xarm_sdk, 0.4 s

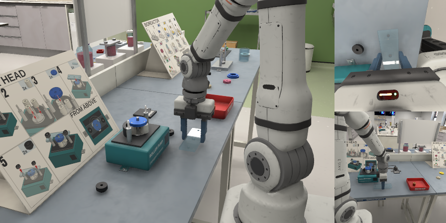R 294 -217 22, 0 0 -100, -100 6 0, 47. Camera 103 647 484, 28 -88 -39, -95 -30 -1
arm.set_servo_cartesian([294.0, -216.7, 21.9, 179.8, -0.1, -93.3])
arm.set_gripper_position(365)

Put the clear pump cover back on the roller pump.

arm.set_servo_cartesian([305.2, -208.5, 95.3, 179.8, -0.1, -93.3])
arm.set_gripper_position(291)
